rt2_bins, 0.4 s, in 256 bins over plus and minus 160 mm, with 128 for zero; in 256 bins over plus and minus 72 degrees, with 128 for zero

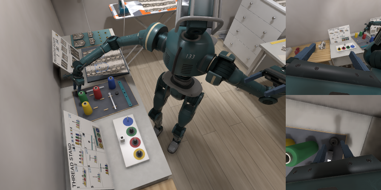R 486 -592 61, 34 -4 -94, -11 -99 0, 46. L 172 386 550, 78 -54 -33, -63 -68 -38, 110. Base. Camera 830 314 1080, -48 -38 -79, -63 77 1

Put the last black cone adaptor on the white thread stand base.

0 136 127 110 128 128 128 148 128 128 128 128 128 128 0 128 128 128
